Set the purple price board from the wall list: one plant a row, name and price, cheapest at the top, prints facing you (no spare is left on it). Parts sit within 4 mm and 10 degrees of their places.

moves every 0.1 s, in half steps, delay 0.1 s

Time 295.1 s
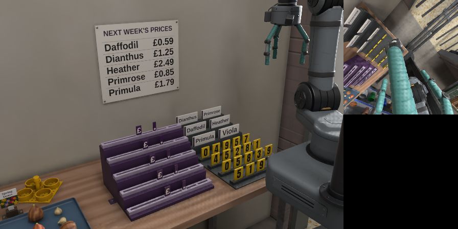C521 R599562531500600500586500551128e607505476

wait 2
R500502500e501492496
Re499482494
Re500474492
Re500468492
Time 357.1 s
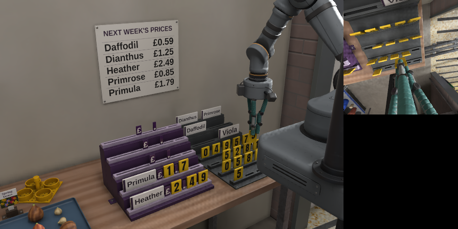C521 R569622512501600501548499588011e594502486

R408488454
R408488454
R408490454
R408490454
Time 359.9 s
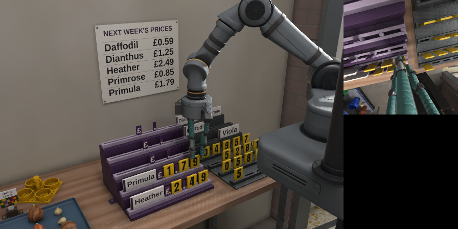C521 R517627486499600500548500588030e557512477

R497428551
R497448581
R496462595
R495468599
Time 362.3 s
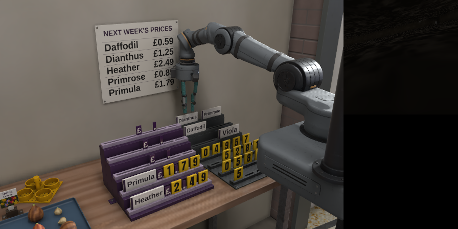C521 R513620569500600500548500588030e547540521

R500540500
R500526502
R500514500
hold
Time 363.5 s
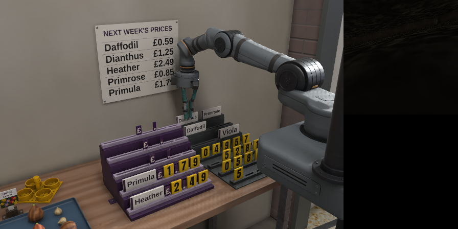C521 R513627569500600500548500588012e548542522

R500474500
R497448495
R486434470
R473430443e497442465
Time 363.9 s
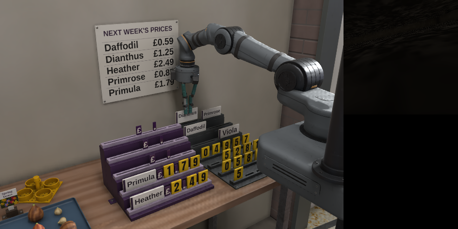C521 R513619568500600500548500588011e548539521

R465440423e495446456
R461454414
R458460411
R456458411
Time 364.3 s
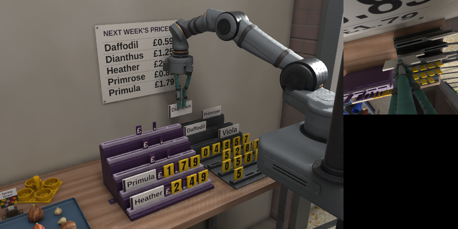C521 R505607551500600501548499588011e547526511

R456458409
R458458409
R458458409
R458460409
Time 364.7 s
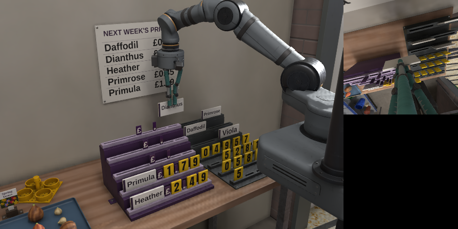C521 R495597531500600501548499588011e544517499

R456464409
R454470408
R455486405498500500500
R455502405
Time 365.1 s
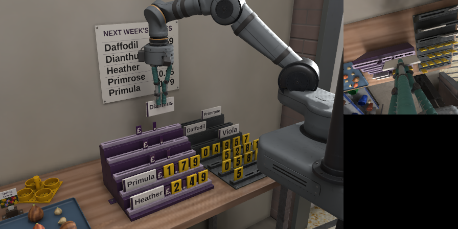C521 R484590508500600501548499588011e538511485

R452518406e472512457
R454532408
R458540411
R458542411
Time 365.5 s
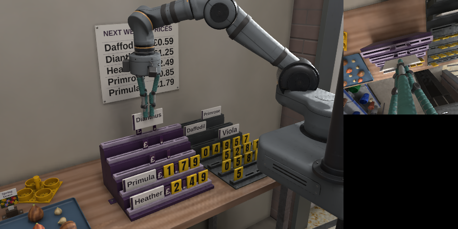C521 R474596487500600501548499588011e531514475

R458544411
R459546416
R470548438
R483544466
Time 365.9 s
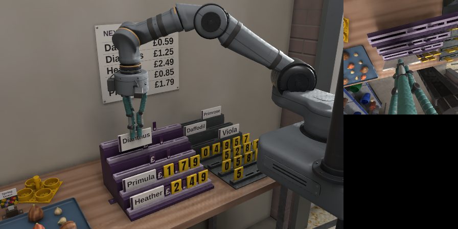C521 R466605471501600501548499588011e524518468

R494524489
R498506498
hold
hold
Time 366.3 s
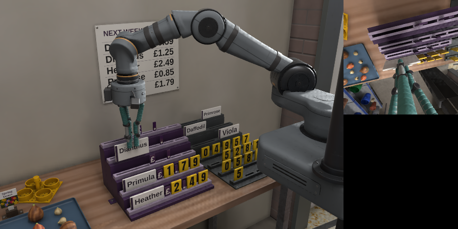C521 R465610468500600500548500588011e522522465

R500536502
R498570502
R498566500
R500542500
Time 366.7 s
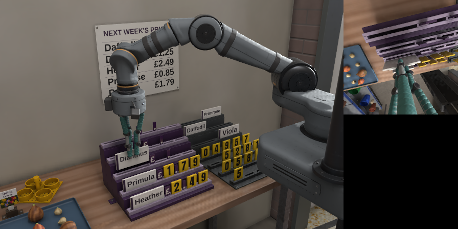C521 R464621468500600500548500588011e520527466

R502526500
R502518500500500500510e500518502
R500512500
hold
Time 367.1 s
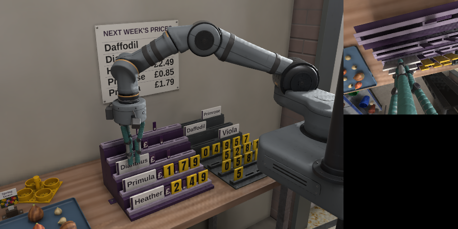C521 R465625468500600500548500588018e520530466

hold
R500494500500500500508
R500474500
R503450503
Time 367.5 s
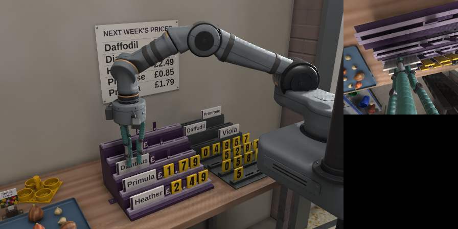C521 R465624468500600500548500588028e520530466

R520434510
R541436521
R565464538
R583498550
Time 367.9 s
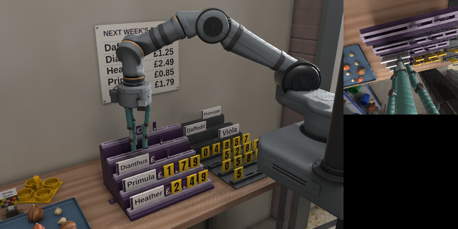C521 R473611473500600501548500588030e529519469

R593512554
R593514552
R593514552
R591512552
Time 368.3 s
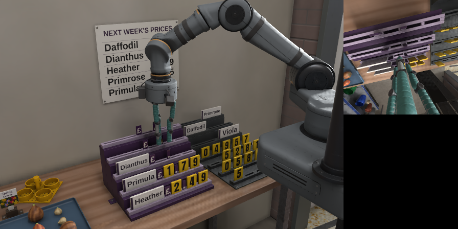C521 R491614483500600500548500588030e542515474

R591512554
R591514554e568488525
R593514552e566492524
R593512552
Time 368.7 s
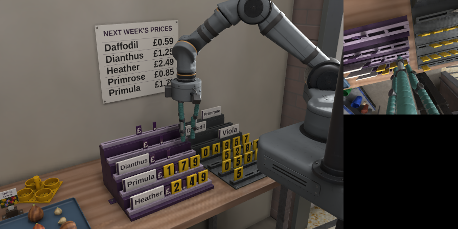C521 R511617495500600500548500588030e557511480

R591514552
R591518554
R591520554
R591522552
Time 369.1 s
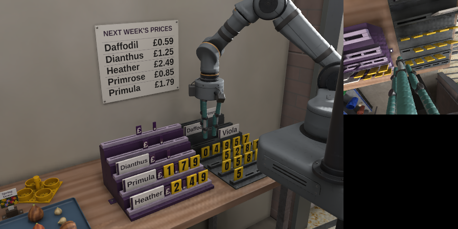C521 R534621508500600500547500588030e573508486

R591522552
R591520554
R591520554
R591522552e556512524
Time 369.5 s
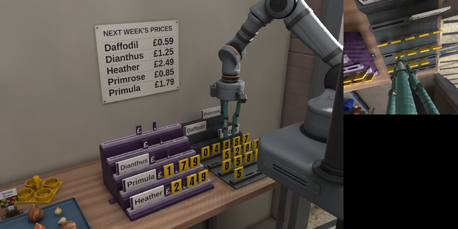C521 R555625520500600500547500588030e584509493

R591522552
R591520552
R591522554
R585526551
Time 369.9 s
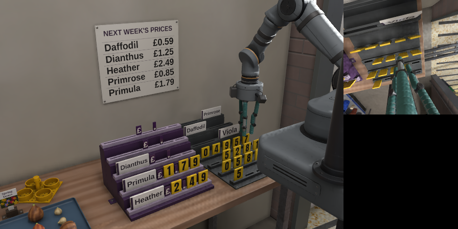C521 R573630530500600499547501588030e594511498

R565530538
R540532523
R516522510502500498500
R503508503
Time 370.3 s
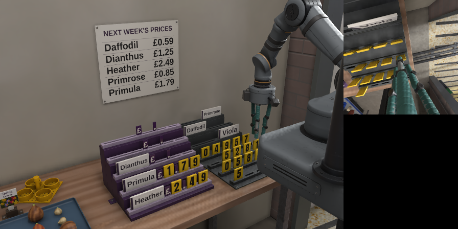C521 R585637537500600499548501588030e601516505

hold
hold
R500520500
R500540500500500500492
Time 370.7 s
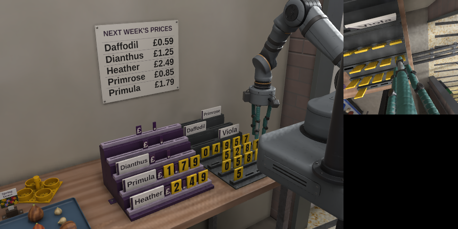C521 R585637538500600500548500588030e601516505

R500538500
R500526500
R500512500
hold
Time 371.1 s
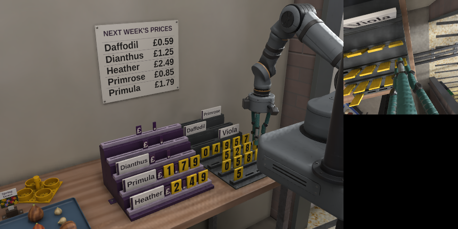C521 R585645537500600500547500588022e600521508

hold
R500500500500500500478
hold
hold
hold
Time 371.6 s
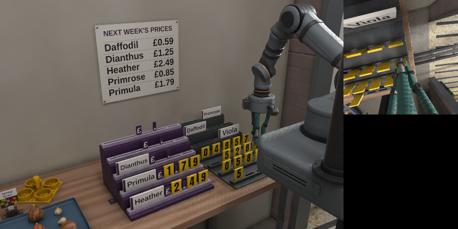C521 R585645538500600500547500588013e600522508

hold
hold
R500496500
R500474500
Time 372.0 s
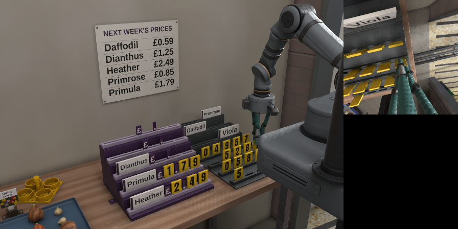C521 R585645538500600500547500588012e600522508

R498446498
R495420497
R486408491
R456430474
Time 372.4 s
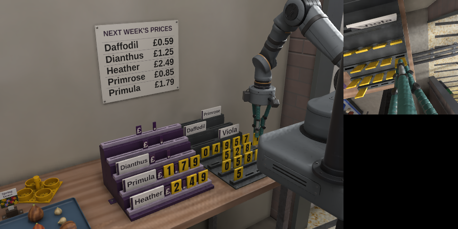C521 R585634537500600501548500588011e602514504

R424458455e465480462
R407476448
R405482445
R407484448
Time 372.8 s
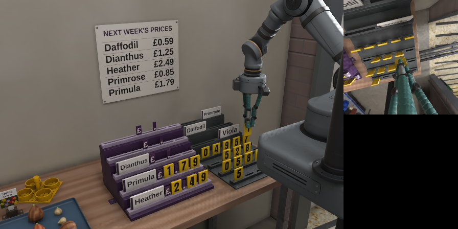C521 R568622528501600501548499588011e593507494

R407484448
R407482448
R407482448
R409482446
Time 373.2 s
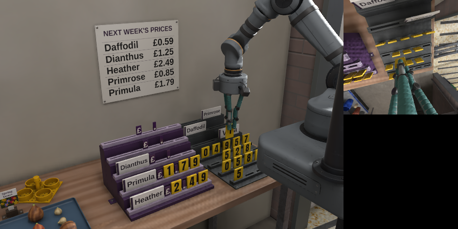C521 R547618516501600501548499588011e581505488

R409484448
R409484448
R409482448
R407482448e447514479
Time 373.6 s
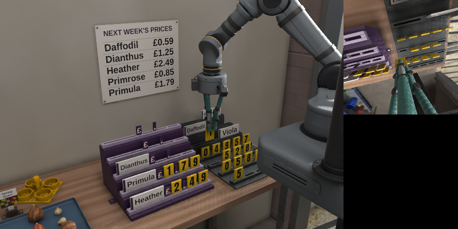C521 R527614504501600501548499588011e568506483

R409484448
R409484448
R408482450500500502500
R408484450
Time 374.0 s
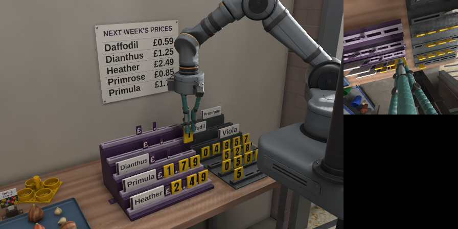C521 R506610492501600500548499588011e554509478

R412488451
R429500458
R451510473
R476510487
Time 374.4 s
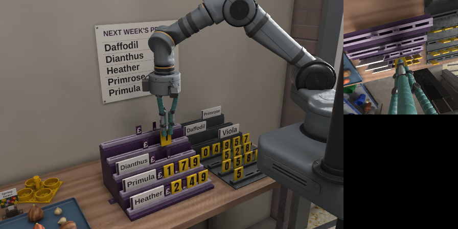C521 R490608483501600500548499588011e544512475

hold
hold
hold
R500538500
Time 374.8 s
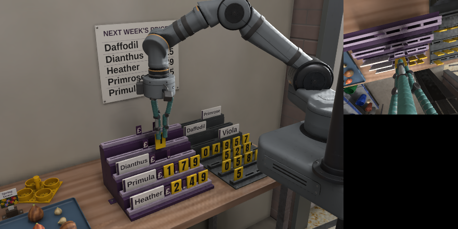C521 R487609482500600500548500588011e541514474

R502574502
R500570502
R500544502
R502526500
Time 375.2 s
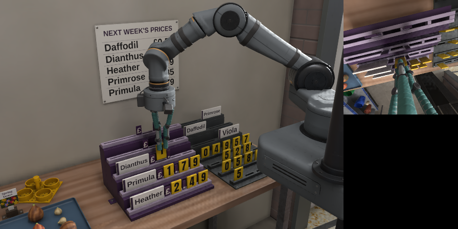C521 R487621482501600500548500588011e538519474

R502518498500500500510
R500510500500500500500e502512500
hold
R500500500
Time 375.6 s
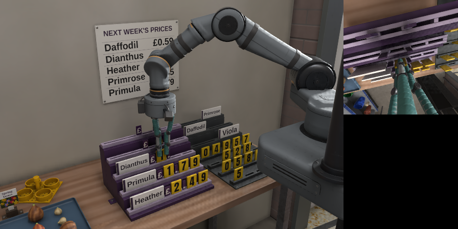C521 R488626482500600500548500588018e538522475

R500496498500500500508
R500474500
R502450500
R513428507
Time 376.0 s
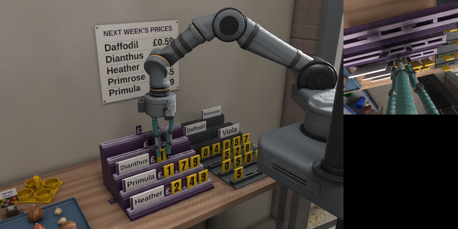C521 R487623482500600500548500588030e539521474

R528426514
R553460530
R578502545
R589522552
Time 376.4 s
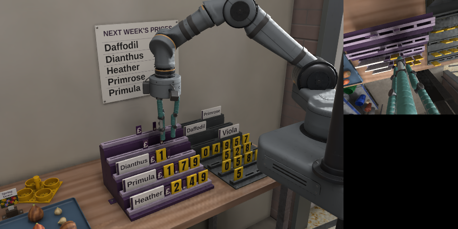C521 R496610487500600501548500588030e551511477

R590526550
R588524547
R588524549
R588526549e556500524
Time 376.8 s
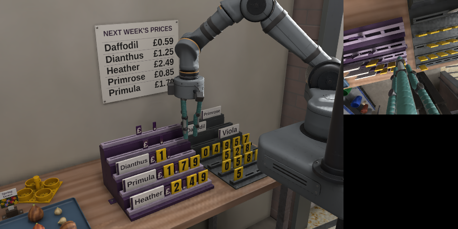C521 R514615496500600500548500588030e560509481

R588530549e552502523
R588530549e548504524
R586532549
R586534549
